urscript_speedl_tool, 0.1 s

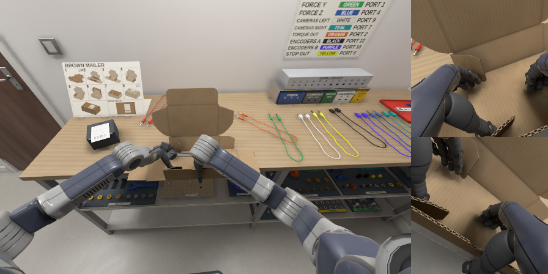R -22 566 384, 0 99 -15, -5 15 99, 76, tips 15 1 125, 21 93 125, 4 91 125, -12 93 122, -28 94 107. L -133 557 426, 42 91 2, 5 0 -100, 82, tips 15 -1 126, 21 -96 126, 4 -98 125, -12 -101 122, -28 -101 104. Base. Head -5 44. Camera 1470, 0 69 72, 100 0 0

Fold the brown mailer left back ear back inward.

speedl(in_tool([0.000, 0.000, 0.000, 0.00, 0.00, 0.00]), a=5) # right
rq_move(36) # right
set_thumb([0.000, 0.000, 0.000]) # right
set_index([0.000, 0.000, 0.000]) # right
set_middle([-0.001, 0.011, -0.001]) # right
set_ring([0.000, 0.000, 0.000]) # right
set_little([0.000, 0.000, 0.000]) # right
speedl(in_tool([0.000, 0.000, 0.000, 0.00, 0.00, 0.00]), a=5) # left
rq_move(24) # left
set_thumb([-0.001, 0.014, -0.005]) # left
set_index([-0.001, -0.016, 0.004]) # left
set_middle([0.000, 0.000, 0.000]) # left
set_ring([0.000, 0.000, 0.000]) # left
set_little([0.000, 0.000, 0.000]) # left
set_base([0.000, 0.000, 0.00])
set_head([0.00, 0.00])
